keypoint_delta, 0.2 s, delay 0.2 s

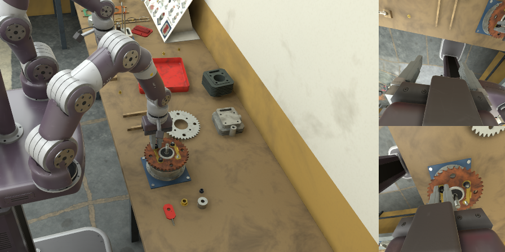R -25 1087 1034, -1 100 0, 95 1 32, 12. L -213 893 1214, 0 100 0, 32 0 -95, 94. Base. Camera 1199, 6 69 72, 100 -9 0

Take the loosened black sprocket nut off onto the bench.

R499498499521500491479499507 L500500499500500501500500501
